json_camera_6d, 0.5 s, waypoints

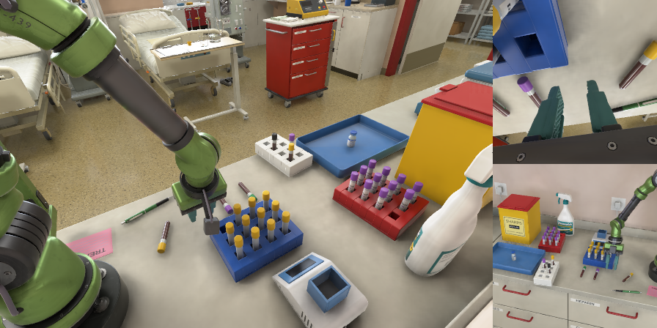R -104 106 576, -14 55 82, -86 34 -37, 32. Camera 477, -5 -79 -61
{"arm": {"position": [-0.104, 0.106, 0.576], "rotation": [0.485, 0.763, -0.428, -0.864, 0.340, -0.373], "gripper": 0.032}}

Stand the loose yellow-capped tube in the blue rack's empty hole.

{"arm": {"position": [-0.127, 0.113, 0.564], "rotation": [0.423, 0.710, -0.563, -0.903, 0.280, -0.325], "gripper": 0.032}}
